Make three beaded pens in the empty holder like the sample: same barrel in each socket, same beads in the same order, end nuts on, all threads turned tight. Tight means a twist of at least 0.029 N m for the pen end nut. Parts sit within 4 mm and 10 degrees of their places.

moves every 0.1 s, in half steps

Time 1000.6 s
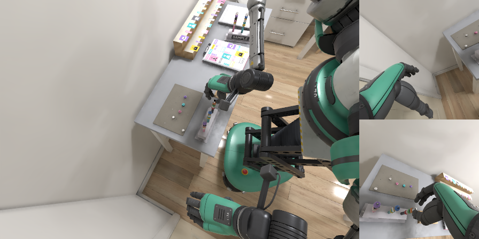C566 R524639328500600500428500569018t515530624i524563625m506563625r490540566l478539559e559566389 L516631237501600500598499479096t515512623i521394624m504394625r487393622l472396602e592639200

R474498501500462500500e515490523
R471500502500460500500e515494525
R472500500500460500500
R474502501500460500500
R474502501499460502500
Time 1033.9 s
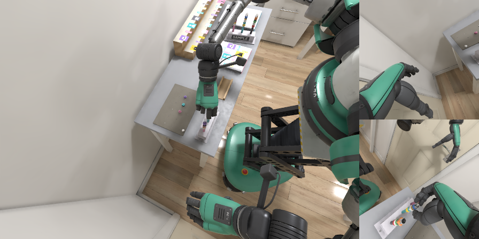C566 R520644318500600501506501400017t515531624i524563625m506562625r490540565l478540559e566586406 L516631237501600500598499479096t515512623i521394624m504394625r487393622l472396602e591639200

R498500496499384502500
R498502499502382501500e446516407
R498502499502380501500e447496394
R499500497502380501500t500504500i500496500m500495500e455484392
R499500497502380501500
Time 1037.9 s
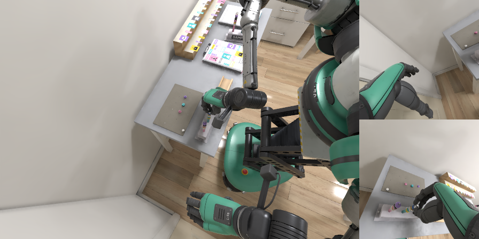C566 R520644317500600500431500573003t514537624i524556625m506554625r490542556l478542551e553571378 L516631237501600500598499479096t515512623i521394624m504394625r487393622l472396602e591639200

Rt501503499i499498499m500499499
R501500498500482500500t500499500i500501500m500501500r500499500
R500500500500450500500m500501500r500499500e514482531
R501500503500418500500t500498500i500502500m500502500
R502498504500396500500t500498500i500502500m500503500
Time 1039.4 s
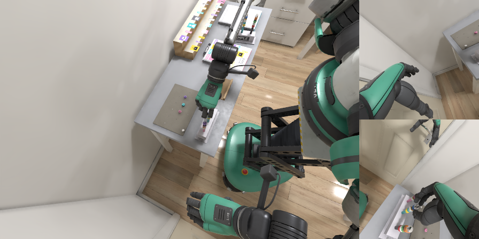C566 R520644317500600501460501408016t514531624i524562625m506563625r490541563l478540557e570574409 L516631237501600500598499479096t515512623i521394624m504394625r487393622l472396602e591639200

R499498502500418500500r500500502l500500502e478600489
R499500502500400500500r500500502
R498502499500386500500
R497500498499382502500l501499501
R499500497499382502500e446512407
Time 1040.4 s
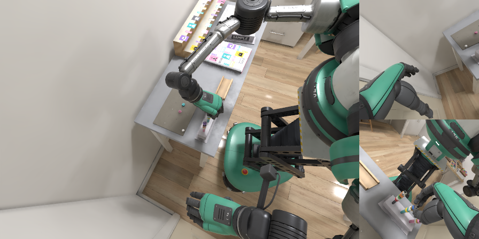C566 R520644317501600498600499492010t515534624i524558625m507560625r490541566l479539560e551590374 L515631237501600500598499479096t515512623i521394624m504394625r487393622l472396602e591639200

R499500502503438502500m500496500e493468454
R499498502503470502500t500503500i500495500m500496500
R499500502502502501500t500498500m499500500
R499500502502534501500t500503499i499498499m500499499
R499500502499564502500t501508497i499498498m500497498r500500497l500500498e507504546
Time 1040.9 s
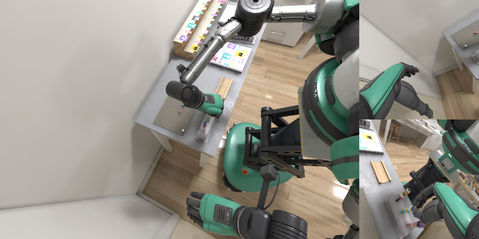C566 R520644317501600500599499510007t515534624i524554626m506557625r490541566l479539560e550586370 L516631237501600500598499479096t515512623i521394624m504394625r487393622l472396602e592639200

R499500502499592502500t501508498i499499499m500498499l501500497
R501498503500610500500
R501498503498618499500i499497499m499497499r500500497l501500497
R502498501498618499500t501507498m500496498e543502604
R502498501498618499500i499495498r500500497l500500498
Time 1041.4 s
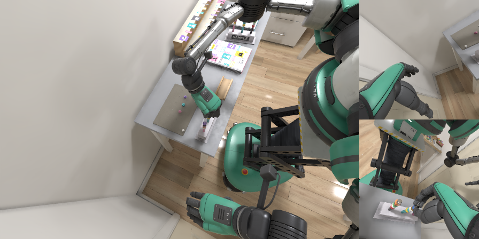C566 R520644317500600500569500427004t515536624i523555625m506557625r490540561l479539556e556588392 L515631237501600500598499479096t515512623i521394624m504394625r487393622l472396602e591639201

R502498501498618499500m500496498r500500497l500500498e556478594
R502498501497618501500t501508498l500500498
R503498499499612502500i499496499r500501497l500501498
R503498499499598502500e537440536
R503498499497584501500
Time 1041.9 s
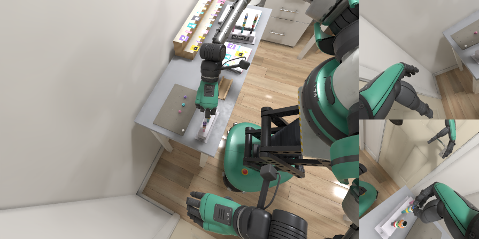C566 R520644317500600501478501402004t515537624i523554625m506556625r491541558l479540553e569579409 L516631237501600500598499479096t515512623i521394624m504394625r487393622l472396602e591639200

R503500499498576499500r499501499l500501499
R503500499498574499500e506436485
R503500499500572500500
R503500499500574500500r500501499l500501499
R501500498500586500500
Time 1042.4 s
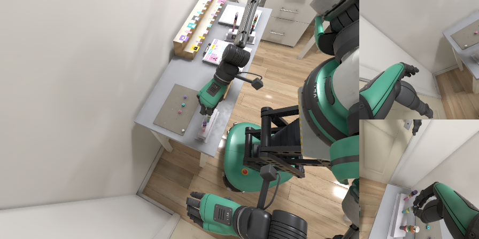C566 R521644317500600500424500436004t515537624i523554625m506556625r490542557l478541552e570566407 L516631237501600500598499479096t515512623i521394624m504394625r487393622l472396602e591639200

R499500497500596500500e466500459
R497500498500606500500e454496436
R497500498500614500500
R499500497500618500500e446502403
R501500498500618500500
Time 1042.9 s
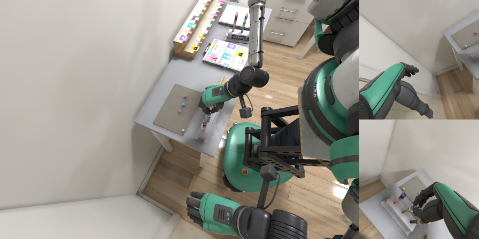C566 R520644317500600499403500522004t515537624i523554625m506556625r490542556l478542551e559566391 L516631237501600500598499479096t515512623i521394624m504394625r487393622l472396602e591639200

R501500498501602498500e460512414
R503502499501580498500
R500500500501548498500
R500500500501522498500
hold
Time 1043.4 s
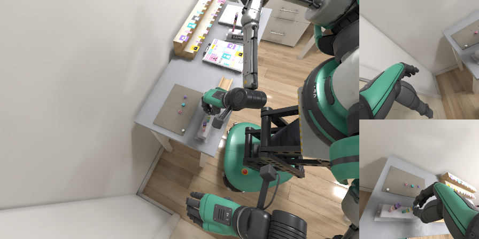C566 R520644317500600499432500573004t515537624i523554625m506556625r490542556l478542551e554569377 L515631237501600500598499479096t515512623i521394624m504394625r487393622l472396602e591639200

hold
hold
hold
hold
hold
hold
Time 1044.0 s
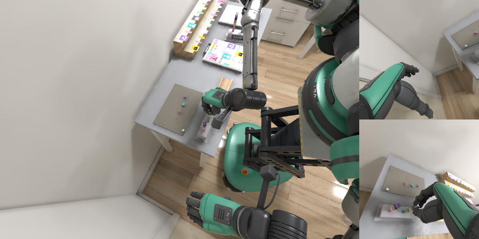C566 R520644317500600500432500573004t515537624i523554625m506556625r490542556l478542551e553569377 L516631237501600500598499479096t515512623i521394624m504394625r487393622l472396602e591639200

R502500501500504500500t500504498i500498499m500497499
Rt500501500i500499500m500499500
R500500500500482500500t500499500i500501500m500501500
R500500500500450500500t500499500i500502500m500502500e513486533
R501500503500418500500t500498500i500503500m500503500
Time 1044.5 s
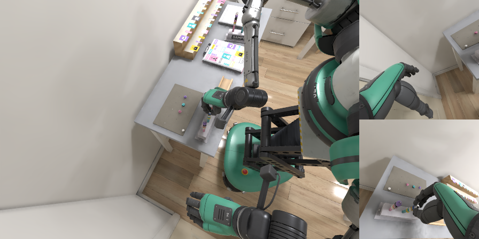C566 R520644316500600500423500563007t515535624i524556625m506557625r490542556l478542551e554568380 L515631237501600500598499479096t515512623i521394624m504394625r487393622l472396602e591639200

R502500501500396500500t500498500i500503500m500503500e537480582
R501500503499384502500t500496500i500503500m500504500
R502500501499380502500t500498500i500505500r500500503l501498502e554498597
R501498503499380502500t500498500r500499504l501497503
R502498501500384500500r500497504l500498505e549484559
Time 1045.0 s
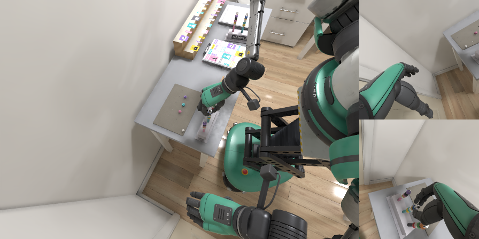C566 R520644317501600501404501471015t515532624i524561625m506562625r490542558l479540553e566566401 L515631237501600500598499479096t515512623i521394624m504394625r487393622l472396602e591639200

R499498502498402499500r500499505
R496496500497420501500l500500502e519488516
R495498501497430501500r500500504l501500502
R495498501499432502500r500499503e500536516
R497498501499430502500r500500502l500500502e492582521
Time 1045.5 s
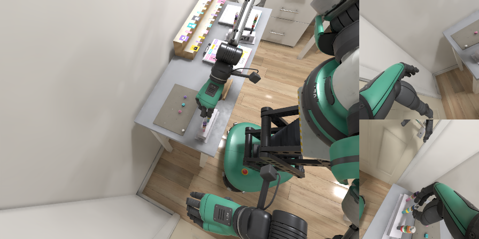C566 R520644317500600501448501414016t515531624i524562625m506562625r490540564l479539557e570567407 L516631237501600500598499479096t515512623i521394624m504394625r487393622l472396602e591639200

R500498500499426502500r500500502l500500502e488606516
R499502502498418499500e480610498
R497500501500402500500
R498502499500388500500
R499498497499382502500
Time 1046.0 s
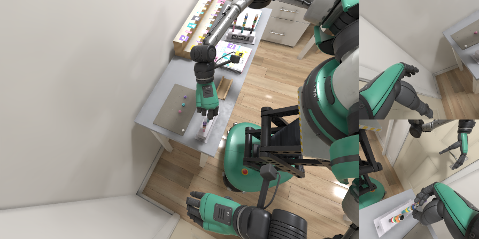C566 R520644317500600500524500403016t515531624i524562625m506562625r490540566l478539559e564589403 L516631237501600500598499479096t515512623i521394624m504394625r487393622l472396602e591639201

R499500497499380502500e446516407
R498500499502380501500e449496398
R500500500503380502500t500503500i500496500m500496500e453482391
R500500500503382502500t500504500i500495500
R498500499502390504500i500495500m500496500e475482409
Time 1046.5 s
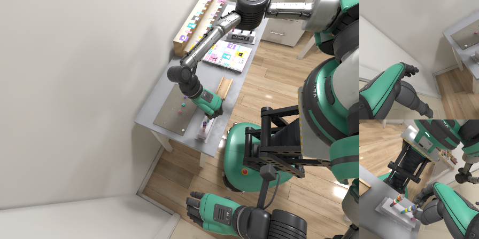C566 R520644317501600499596499471012t515533624i524560626m506560625r490540566l478539559e552590379 L515631237501600500598499479096t515512623i521394624m504394625r487393622l472396602e591639200

R498500499503408502500t500503500i500495500m500496500
R498498499503434502500t500503500i500495500m500496500e494478452
R499500502503466502500t500503500i500494500m500496500
R499500502503498502500t500501500i500498499m500500499e500484496
R499500502502530501500t500505498i499498498m500499499r500500499e502490515
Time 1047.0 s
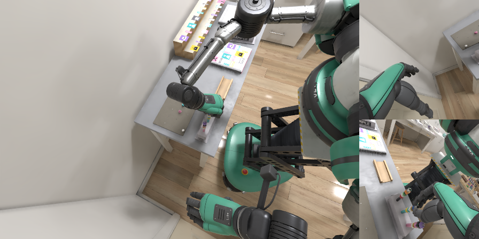C566 R520644317501600500598499518005t515535625i524554626m506556625r490540566l478539559e550586369 L516631237501600500598499479096t515512623i521394624m504394625r487393622l472396602e591639200

R499500502500562500500t501510497i498497498m500497498r500500497l501500497
R501500503500590500500t501510497
R501500503500608500500i499495498m500495498r500500497
R501498503500616500500i499495498r500500497l501501498e534506604
R501498503498618499500r500500497l501501498
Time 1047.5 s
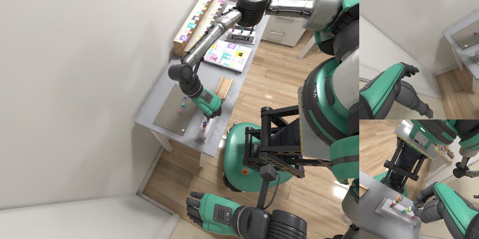C566 R520644317500600501583500445004t515537624i524555625m507556625r490540563l479539556e554588386 L515631237501600500598499479096t515512623i521394624m504394625r487393622l472396602e591639201

R502498501497618501500r500500497l500500498e552488605
R502498501497618501500r500500497l500500498
R502498501500618500500e555464579
R503498499498612499500r500501497l500501498
R503498499499596502500e537442536
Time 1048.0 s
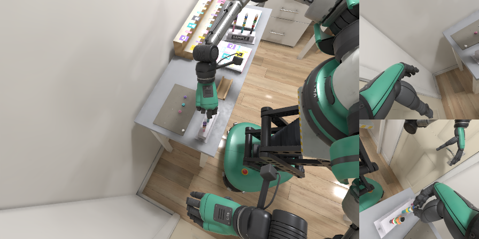C566 R520644317501600501496501400004t515537624i524555625m507556625r491540559l479540553e567581407 L516631237501600500598499479096t515512623i521394624m504394625r487393622l472396602e591639201

R503498499499582502500
R501498498499576502500i499496499r499501499l500501499
R504500498498574499500e509452496
R504500498498574499500e500480493
R503500499500576500500m499495498r500501499
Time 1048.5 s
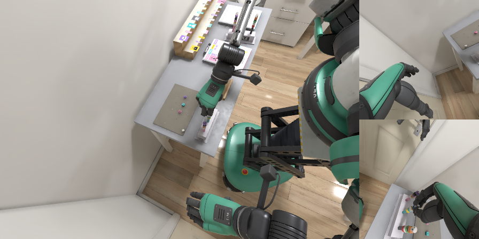C566 R520644317500600500434500425004t515537624i524555625m507556625r490542557l478541551e571569408 L516631237501600500598499479096t515512623i521394624m504394625r487393622l472396602e591639200

R500498500500586500500
R498498499500596500500
R499500497500606500500e452498439
R499500497500614500500
R498498499501618498500e445498405
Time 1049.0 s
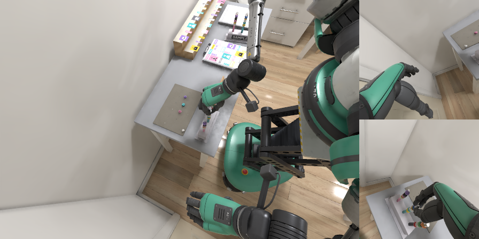C566 R520644317500600499400500500004t514537624i524554625m506557625r490542556l478541551e562569397 L516631237501600500598499479096t515512623i521394624m504394625r487393622l472396602e591639200

R500500500501618498500
R501500498503604499500
R503500499503584499500
R502500501503552499500t504508497m500493497r500501499e484508456
R502500501501524498500
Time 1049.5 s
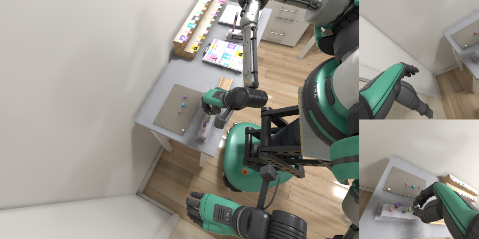C566 R520644316499600499430500571003t514537624i523553625m506557625r490542556l478541551e553572379 L515631237501600500598499479096t515512623i521394624m504394625r487393622l472396602e591639201

R502500501501506498500
hold
Rt502507498
R502500501500504500500t500503500i500499500m500497499
R502500501500508500500t499500500i500501500m500501500
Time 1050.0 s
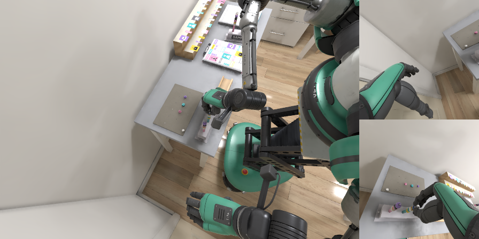C566 R520644317500600500433500574004t515537624i524554625m506558626r490543556l478541551e553572378 L515631237501600500598499479096t515512623i521394624m504394625r487393622l472396602e591639200

R502500501500492500500t500499500
R502500501500466500500t500498500i500502500m500502500
R502500501500436500500t500497500i500502500m500502500
R502500501500412500500t500496500i500504500m500504500e528482566
R501498503500398500500
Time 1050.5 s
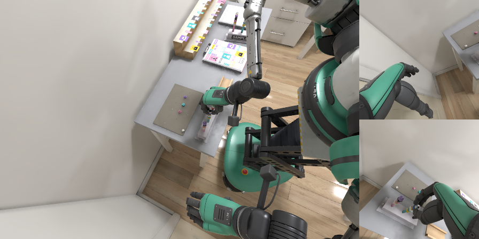C566 R520644316500600500406500535012t515533624i524557625m506562626r490543556l478541551e556570386 L516631237501600500598499479096t515512623i521394624m504394625r487393622l472396602e591639200

R501498503500396500500t500499500i500506500r500498504l500500502e546492590
R501500503500396500500t500499500l500499503e549498585
R500500500499396502500r500498507l501498506
R500498500497400501500r500499505e546500560 Le499500502
R499498502498408499500r500499504l500500503e536484538
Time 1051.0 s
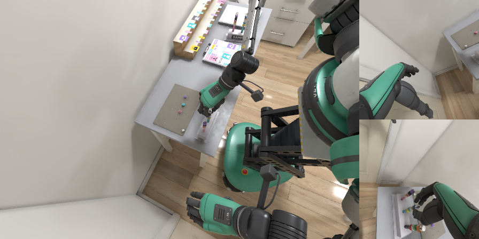C566 R521644317500600501414501449016t515532624i524562625m506563626r490540563l479539557e568570405 L516631237501600500598499479096t515512623i521394624m504394625r487393622l472396602e591639201

R498498503498418499500t500503500i500497500m500495499r500500504l500500503 Le502496497
R496498500497430501500i500496500m500494499
R496496500497446501500t500503501i500495500m500495500
R497498501499468502500t500503500i500495500m500496500
R499498502t500503500i500495500m500496500
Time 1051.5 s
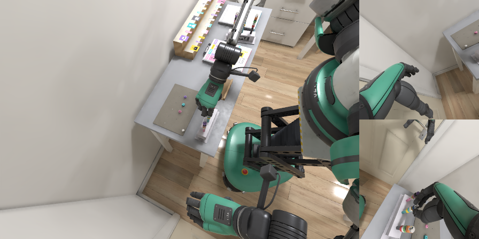C566 R520644317500600500447500415007t515535624i524557625m506557625r490540566l479540559e571569408 L516631237501600500598499479096t515512623i521394624m504394625r487393622l472396602e592639200

Ri500495500m500497500
R501500498500508500500t500499500i500495500m500501500
R501500498500534500500t500504499i499499499m500498499
R503500499501558498500t501509497i499498498m500496497r500500498l500500499e496486491
R502500501500576500500t502514496i499497498m499493497r500500497l500500497
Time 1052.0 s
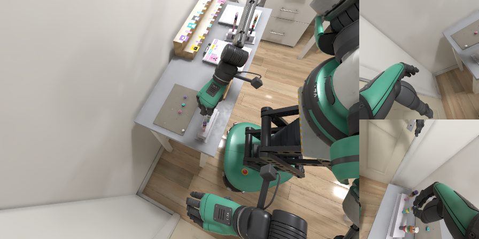C566 R520644317500600501426501432005t514536624i524554625m507556625r490540565l479540559e570567407 L516631237501600500598499479096t515512623i521394624m504394625r487393622l472396602e592639200

R501500498500584500500t502514496i499496498l501500497
R499500497500586500500t502512496r500500497e469502463
R499500497500588500500i498494498m500492497r500500497l501501498
R500500500500588500500t503510497l500500498e461492440
R500500500500588500500t504510497i499495499m500491496r500500497l500500498
